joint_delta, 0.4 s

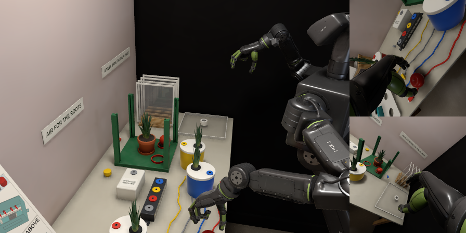R joints 71 42 -32 121 68 -95 30, 460 -147 389, 18 11 -98, 84 49 21, 69, tips 15 5 124, 24 89 126, 6 89 125, -10 41 66, -21 39 59. L joints 96 141 -120 135 -129 47 -165, 164 497 89, -14 14 -98, -97 -21 11, 69, tips 15 -5 124, 23 -89 126, 6 -89 125, -10 -40 66, -21 -39 60. Torso joints 473. Base. Camera -238 1139 835, 59 -68 -44, -75 -66 2

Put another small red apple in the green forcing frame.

R500500500500500500500499t500500500m500500500r500500500l500500500 L483467429453428423552501t500500500i500500500m500500500r500499500l500500500 B500500500
